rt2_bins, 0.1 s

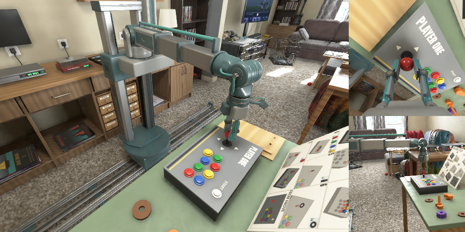R 825 -189 112, 0 0 -100, 78 -63 0, 33. Base. Camera 1004 -672 513, -57 60 -57, 72 69 1

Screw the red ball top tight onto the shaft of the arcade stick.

0 128 128 128 128 128 86 202 128 128 128
